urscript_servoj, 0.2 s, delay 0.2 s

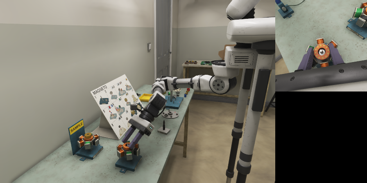R joints 23 80 -93 129 -139 61 56, 603 397 101, 39 66 -64, 86 -51 0, 41. Torso joints 609. Base. Camera 295 989 551, 37 -87 -31, -92 -38 -4
servoj([0.3998, 1.4016, -1.6250, 2.2486, -2.4300, 1.0619, 0.9788])
rq_move(160)
set_torso([0.609])
set_base([0.000, 0.000, 0.0000])

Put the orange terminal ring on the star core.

servoj([0.4013, 1.3904, -1.6383, 2.2466, -2.4480, 1.0584, 0.9796])
rq_move(184)
set_base([0.000, 0.000, 0.0001])
